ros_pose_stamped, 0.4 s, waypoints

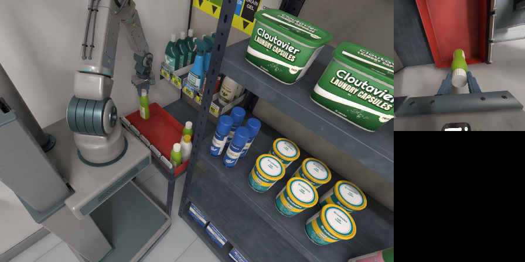R 454 252 249, 1 10 -100, -99 13 0, 34. Base. Camera -126 -469 1000, 58 34 -75, 63 -77 14
pose: {position: {x: 0.4542, y: 0.2519, z: 0.2486}, orientation: {x: -0.657, y: 0.752, z: 0.032, w: 0.038}}
gripper: {position: 0.0338}
base: {forward: 0.0000, left: 0.0000, turn_left: 0.000}

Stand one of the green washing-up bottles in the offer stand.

pose: {position: {x: 0.4609, y: 0.2427, z: 0.3974}, orientation: {x: -0.657, y: 0.752, z: 0.030, w: 0.039}}
gripper: {position: 0.0000}
